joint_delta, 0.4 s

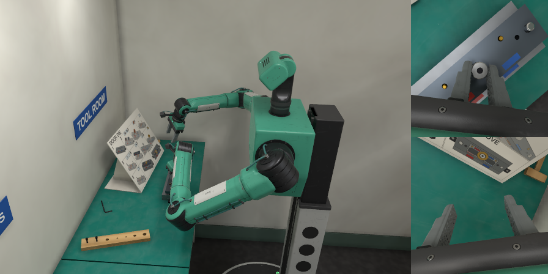R joints 34 73 -39 113 -123 81 0, 550 -484 153, 33 -16 -93, 50 -80 32, 65. L joints 53 -3 -78 92 -142 83 36, 489 -216 71, 27 -31 -91, -75 -66 0, 21. Torso joints 674. Base. Camera 247 1253 1071, 6 -88 -46, -100 -8 3

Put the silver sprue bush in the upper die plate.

L500500500499500500500515 B500500500
